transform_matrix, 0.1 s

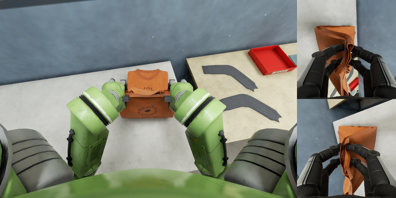R 346 -98 374, 62 0 -79, -78 1 -62, 3, tips 18 -13 146, 18 6 144, -18 6 144, -18 -13 146. L 347 104 374, 61 -1 -79, 79 -1 61, 5, tips 19 10 145, 18 -10 146, -18 -10 146, -18 8 144. Base. Head 0 63. Camera 93 0 819, 45 0 -89, 0 -100 0
right matrix: -0.007 -0.785 0.619 0.346 -1.000 0.007 -0.002 -0.098 -0.003 -0.619 -0.785 0.374; gripper: 0.003; thumb: 0.018 -0.013 0.146; index: 0.018 0.006 0.144; middle: -0.018 0.006 0.144; ring: -0.018 -0.013 0.146
left matrix: 0.011 0.789 0.615 0.347 1.000 -0.010 -0.006 0.104 0.002 0.615 -0.789 0.374; gripper: 0.005; thumb: 0.019 0.010 0.145; index: 0.018 -0.010 0.146; middle: -0.018 -0.010 0.146; ring: -0.018 0.008 0.144
base: 0.000 0.000 0.000
head: -0.001 1.101

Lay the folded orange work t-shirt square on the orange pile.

right matrix: -0.005 -0.790 0.613 0.343 -1.000 0.005 -0.001 -0.098 -0.002 -0.613 -0.790 0.367; gripper: 0.000; thumb: 0.019 0.002 0.139; index: 0.018 -0.010 0.136; middle: -0.018 -0.010 0.136; ring: -0.018 0.009 0.135
left matrix: 0.009 0.792 0.610 0.345 1.000 -0.008 -0.004 0.104 0.001 0.610 -0.792 0.367; gripper: 0.000; thumb: 0.019 -0.001 0.139; index: 0.018 0.010 0.135; middle: -0.018 0.011 0.135; ring: -0.018 -0.011 0.135
